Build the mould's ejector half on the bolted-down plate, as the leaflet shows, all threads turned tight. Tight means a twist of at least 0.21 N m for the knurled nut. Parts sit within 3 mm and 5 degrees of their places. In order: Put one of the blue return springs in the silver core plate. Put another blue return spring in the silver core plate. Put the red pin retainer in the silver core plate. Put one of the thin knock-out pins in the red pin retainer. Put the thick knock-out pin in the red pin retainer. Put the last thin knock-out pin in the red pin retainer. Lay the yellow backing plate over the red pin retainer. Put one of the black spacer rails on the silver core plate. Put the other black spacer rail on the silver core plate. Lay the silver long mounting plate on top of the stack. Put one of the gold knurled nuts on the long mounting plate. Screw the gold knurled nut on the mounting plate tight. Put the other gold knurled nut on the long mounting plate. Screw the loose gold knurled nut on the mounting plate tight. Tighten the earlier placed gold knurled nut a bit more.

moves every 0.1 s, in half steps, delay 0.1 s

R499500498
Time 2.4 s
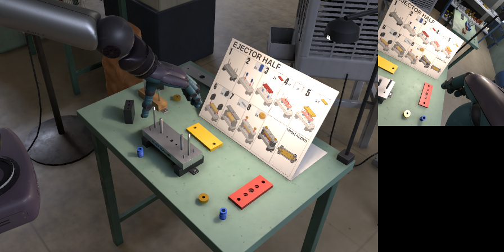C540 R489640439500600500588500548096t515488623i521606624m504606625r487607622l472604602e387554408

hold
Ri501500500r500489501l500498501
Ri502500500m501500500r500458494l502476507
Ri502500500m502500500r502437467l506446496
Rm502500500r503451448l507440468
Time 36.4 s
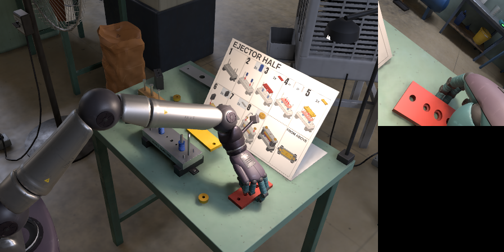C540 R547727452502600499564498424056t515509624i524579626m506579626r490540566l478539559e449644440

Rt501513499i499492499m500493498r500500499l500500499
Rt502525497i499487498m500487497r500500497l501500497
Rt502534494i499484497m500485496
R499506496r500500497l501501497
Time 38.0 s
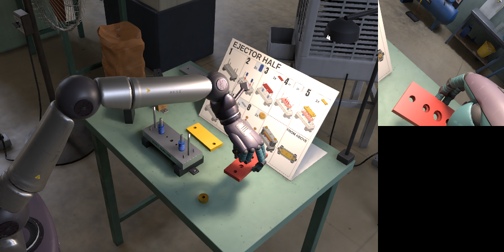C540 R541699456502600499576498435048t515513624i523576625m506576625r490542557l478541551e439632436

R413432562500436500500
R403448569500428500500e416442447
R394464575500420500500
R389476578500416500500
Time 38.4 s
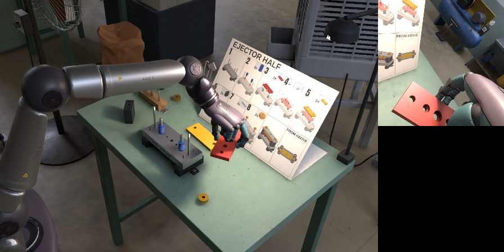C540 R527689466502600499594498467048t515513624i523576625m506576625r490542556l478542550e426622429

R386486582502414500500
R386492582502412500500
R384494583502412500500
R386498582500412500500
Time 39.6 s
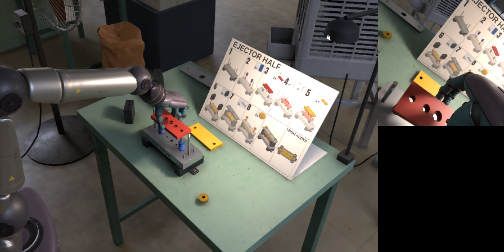C540 R487697494502600501576498565048t515513624i523576625m507576625r490542556l478542550e409614415

hold
R500498498500500502500
R502500500499500504500
R502504500
R500506500
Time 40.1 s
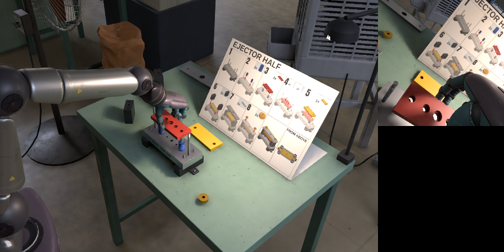C540 R488697495501600501576499565048t515513624i523576625m507576625r490542556l478542550e410614415

R498508500
R499508498
hold
hold
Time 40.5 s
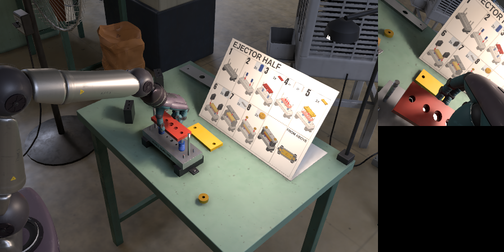C540 R488699495500600501576499565048t515513624i523576625m507576625r490542556l478542550e411614416

hold
hold
R499508498
R498520500500498498500
R498530500
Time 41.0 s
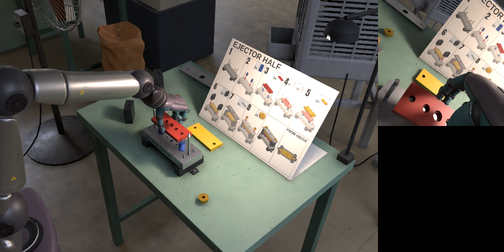C540 R488700495500600501576499565048t515513624i523576625m507576625r490542556l478542550e411614416

R499530498
R499520498500500498500
hold
hold
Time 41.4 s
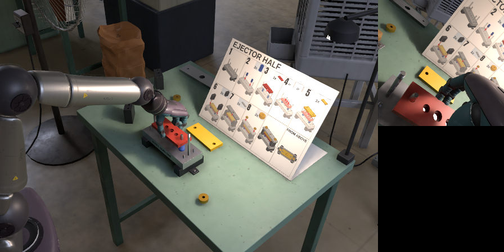C540 R488706495501600501576498565048t515513624i523576625m507576625r490542556l478542550e413615417

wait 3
R499500498t501517498i500492499m500492498
R499494498t500499500i500499500m500499500
R499478498t500498500i500502500m500502500
R499454498t500497500i500504500m500504500
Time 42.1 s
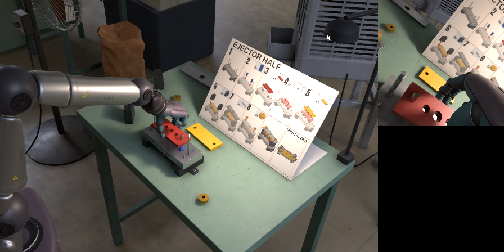C540 R488705495502600501576498565051t515510624i524576626m507576626r490542556l478542550e413615417

R500422498t500493500i500511500m500511500r500499502l500499501
R499398498t500489500i500515500m500515500r501497503l501498505
R499398498t500492500r500499506l500499504
R499414496r500499504l501498504
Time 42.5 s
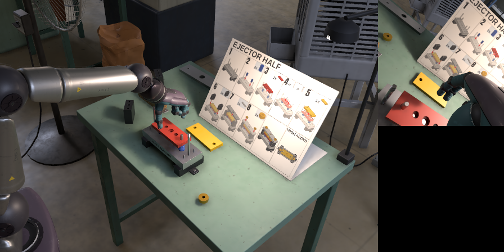C540 R488693495502600501576498565073t515502625i524590626m507590626r490540559l478540554e409614415

R499446498t500500499l501499504
Rt500501500r500500502l501499504
Rr500500502
Rr500500502
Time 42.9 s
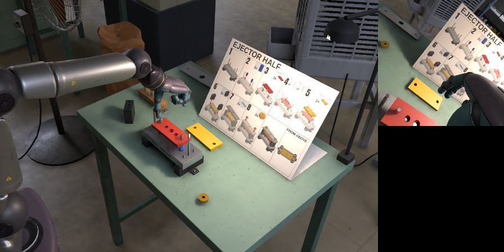C540 R488684495502600501576498565077t515501624i524593626m507593625r490540563l479539558e407613414

Rr500500502l500500501
Rr500500502
B501502501
B504509503
B508520507
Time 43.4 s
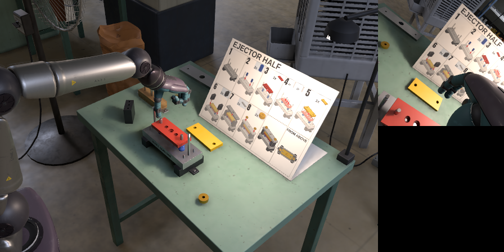C540 R488684496501600501576498565077t515501624i524593626m507593625r490540566l478539560e406613414

B512530511
B516539515
B519547517
B521553519
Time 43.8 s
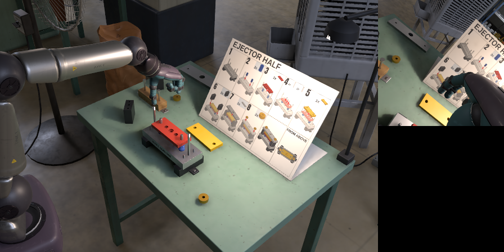C540 R482684515501600501573498568077t515501624i524593626m507593625r490540566l478539560e404613428

B522557521
B523560523
B524562523
B523561523
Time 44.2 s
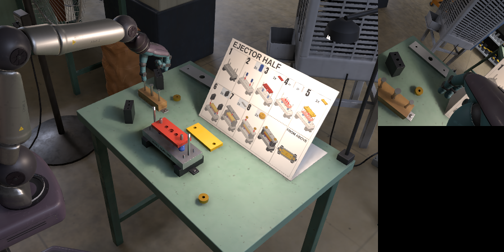C540 R470684549501600501569498573077t515501624i524593626m507593625r490540566l478539560e399613456

B522558522
B521554520
B520548518
B517541516
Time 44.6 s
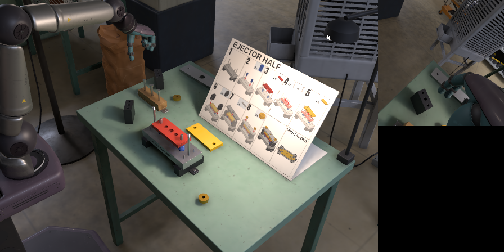C540 R456684581501600501564498577077t515501624i524593626m507593625r490540566l478539560e391613484

B513533512
B509523508
B505513505
hold
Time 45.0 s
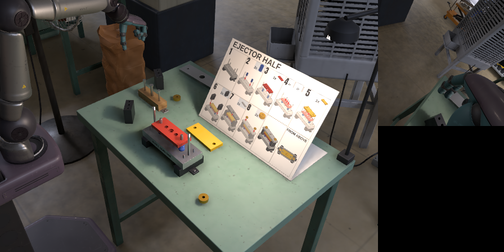C540 R448684598501600501561498579077t515501624i524593626m507593625r490540566l478539560e385613501

hold
hold
hold
hold
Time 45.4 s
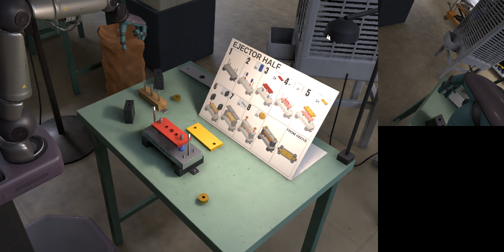C540 R448684598501600501561498579077t515501624i524593626m507593625r490540566l478539560e385613502

hold
hold
R507502479500504500500t500503500i500497500m500497500
R516508461502508499500t500512500i500489500m500488500
R529532431502516499500i500489500
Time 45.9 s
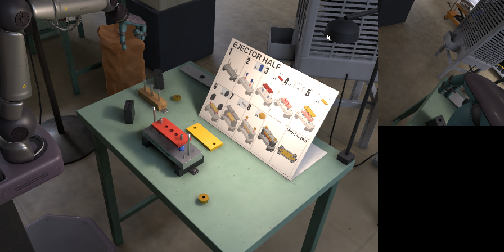C540 R449684598501600501561498579076t515501624i524592626m507592625r490540566l478539560e385613502

R538558410503520497500t500511500i500489500m500488500
R543578395503524497500t500510500i500488500m500488500
R542584395503524497500t500510500i500489500m500493500
R533576413502520499500t500508500i500494500m500494500
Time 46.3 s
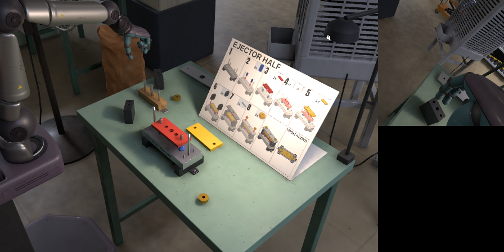C540 R454692585503600502569496572046t515516625i524577626m507576626r490540566l478539560e382612499

R523566440502512499500t500503500i500497500
R512544466500506498500t500499500m500499500
Rt500505499i500496499m500496499r500500499l500500499
Rt500502500i500500499m500499500r500500501l501500500
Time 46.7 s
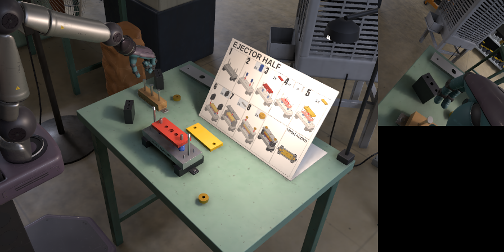C540 R459704574504600504575495566033t515522625i524570626m507571626r490540566l478539560e382612498

Ri500501500r500500501
hold
hold
R500514500t500505500i500495500m500495500
R500528500501500502500
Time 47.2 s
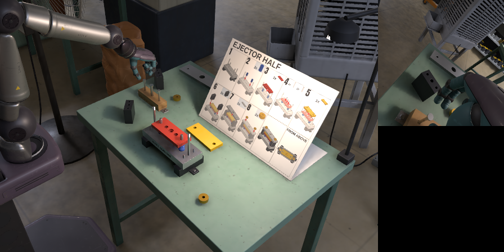C540 R459705574504600503575495566031t515524625i524570625m507569625r490540566l479539560e382612498

R500534500t500505500i500495500m500494500
R500530500t500505500i500495500m500494500
R500518498t500504500i500495500m500494500
Rt500505500i500495500m500494500
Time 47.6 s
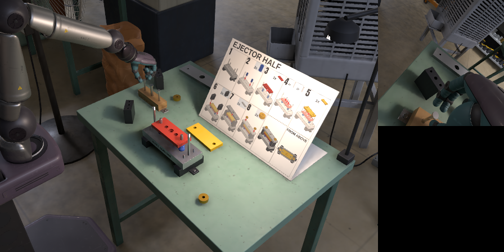C540 R460709574503600504575495566018t515530625i524564625m507562626r490540566l479539560e385613500

Rt500505500i500495500m500494500
Rt500505500i500495500m500494500
Rt500505500i500494500m500494500
Rt500502499i499498499m500499499
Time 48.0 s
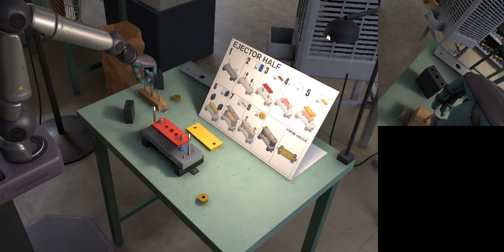C540 R460711574503600504575495566006t515535625i524558626m507555626r490540566l479539560e386613500

Rt500507497i499497498m499498498r500501498l500500499
Rt501509497r500500497l500500497
Ri499496499m500497499r500500497
Ri499495499r500500497l501500497
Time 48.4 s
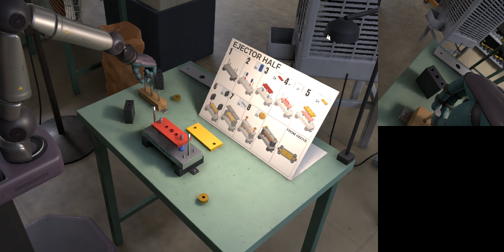C540 R460711574503600504575495566003t515537624i524557625m506553625r490540565l479539558e386613500

Rt501506498i499494498r500500497
R498494500r500500497l501501498
R499476498
R499454498500500498500r500501498l500501498
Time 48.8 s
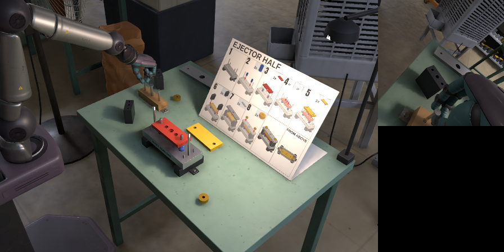C540 R460711574503600504575495566002t515537624i525557626m507552625r490540561l479539555e386613500

R499432496
R502416492500502498500
R505408481500504500500r499501498l500501499
R508408467500508500500
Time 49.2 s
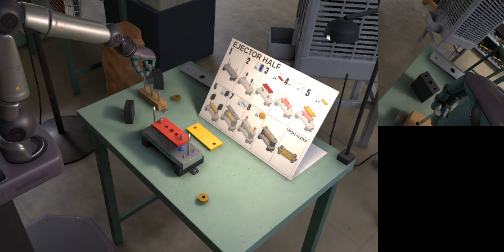C540 R460702574504600504575494565002t515537624i525557625m507552625r491541559l479540553e381612498

R514418440500514500500
R522432417500520500500
R529452394500526500500
R535466379500528500500
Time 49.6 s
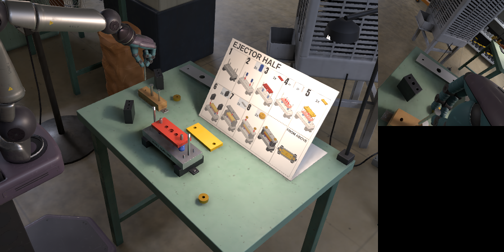C540 R462688566505600503580494560002t515537624i525557625m507552625r490541558l478541552e372611494

R537476371500530498500
R537482369500532498500
R537484369500532498500
R537482369500532500500
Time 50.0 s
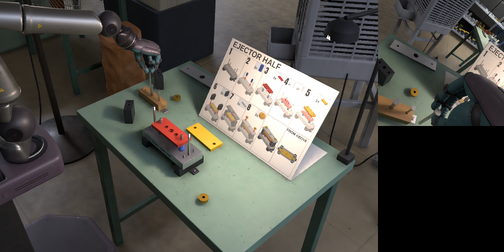C540 R468683546506600503589494546002t515537624i525557625m507552625r490541558l478541552e365611492

R538482367500532500500
R538482367500532500500
R538484367500532498500
R537486369499532498500
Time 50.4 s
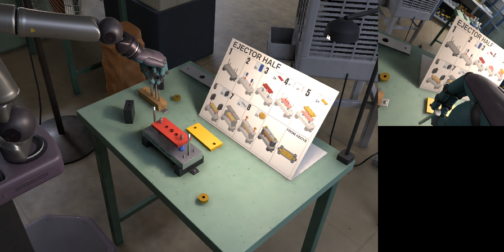C540 R475680524506600502596493529002t515537624i525557625m507552625r490541558l478541552e363611492

R535502379499530498500
R529518394498526500500t502507498i498494498m500499499r500501500
R522538425500518500500
R513548456500512500500
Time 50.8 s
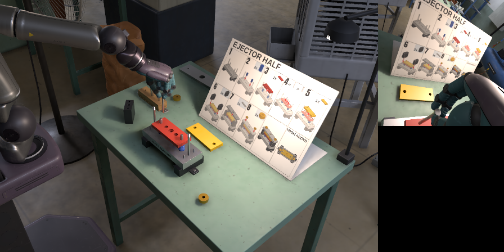C540 R481680504508600501599492512002t515537624i524557625m507552625r490542558l478541552e365611493

R505538481
R499522494
hold
hold
